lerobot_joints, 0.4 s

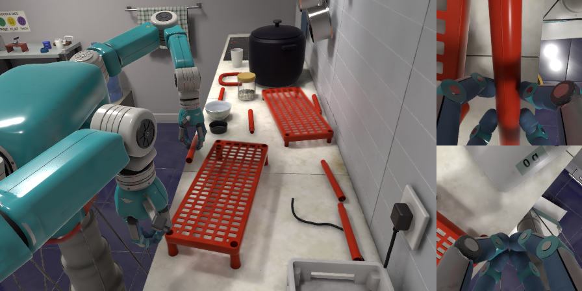R joints 85 85 -63 134 -70 90 83, 325 -286 210, 0 1 -100, -97 26 0, 4, tips 0 -9 124, 9 0 123, 0 9 124, -9 0 124. L joints 91 71 -93 131 -87 62 -64, 350 212 89, 0 -14 -99, -76 -64 9, 25, tips 0 18 123, 21 0 122, 0 -20 122, -18 0 122. Torso joints 415. Base. Camera 472 -683 637, -4 85 -53, 100 1 -6
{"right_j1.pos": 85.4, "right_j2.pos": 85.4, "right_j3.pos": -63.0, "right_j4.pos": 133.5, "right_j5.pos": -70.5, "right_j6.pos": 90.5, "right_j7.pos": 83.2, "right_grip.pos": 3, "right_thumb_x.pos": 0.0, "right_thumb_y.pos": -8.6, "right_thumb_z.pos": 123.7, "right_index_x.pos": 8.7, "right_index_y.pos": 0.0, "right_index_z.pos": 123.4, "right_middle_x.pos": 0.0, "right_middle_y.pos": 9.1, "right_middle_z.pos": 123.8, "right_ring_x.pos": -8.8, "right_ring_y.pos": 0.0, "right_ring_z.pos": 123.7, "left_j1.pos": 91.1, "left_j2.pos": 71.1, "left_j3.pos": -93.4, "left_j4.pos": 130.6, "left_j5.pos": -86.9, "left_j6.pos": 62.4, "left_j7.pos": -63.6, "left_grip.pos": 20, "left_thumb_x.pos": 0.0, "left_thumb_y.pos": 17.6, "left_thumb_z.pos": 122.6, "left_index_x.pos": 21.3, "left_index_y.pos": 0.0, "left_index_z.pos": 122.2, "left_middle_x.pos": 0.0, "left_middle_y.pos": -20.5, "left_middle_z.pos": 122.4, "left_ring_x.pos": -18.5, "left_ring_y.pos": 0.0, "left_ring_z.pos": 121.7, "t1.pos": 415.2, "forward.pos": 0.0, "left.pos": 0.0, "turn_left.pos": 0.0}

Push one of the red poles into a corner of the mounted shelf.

{"right_j1.pos": 85.6, "right_j2.pos": 85.4, "right_j3.pos": -62.9, "right_j4.pos": 133.4, "right_j5.pos": -70.3, "right_j6.pos": 90.6, "right_j7.pos": 83.1, "right_grip.pos": 3, "right_thumb_x.pos": 0.0, "right_thumb_y.pos": -7.9, "right_thumb_z.pos": 123.4, "right_index_x.pos": 8.1, "right_index_y.pos": 0.0, "right_index_z.pos": 123.1, "right_middle_x.pos": 0.0, "right_middle_y.pos": 8.3, "right_middle_z.pos": 123.0, "right_ring_x.pos": -8.1, "right_ring_y.pos": 0.0, "right_ring_z.pos": 122.6, "left_j1.pos": 89.9, "left_j2.pos": 73.9, "left_j3.pos": -85.4, "left_j4.pos": 132.2, "left_j5.pos": -77.3, "left_j6.pos": 51.8, "left_j7.pos": -66.1, "left_grip.pos": 8, "left_thumb_x.pos": 0.0, "left_thumb_y.pos": -11.7, "left_thumb_z.pos": 102.5, "left_index_x.pos": -17.6, "left_index_y.pos": 0.0, "left_index_z.pos": 93.3, "left_middle_x.pos": 0.0, "left_middle_y.pos": 18.4, "left_middle_z.pos": 92.5, "left_ring_x.pos": 17.3, "left_ring_y.pos": 0.0, "left_ring_z.pos": 93.8, "t1.pos": 414.5, "forward.pos": 0.0, "left.pos": 0.0, "turn_left.pos": 0.0}
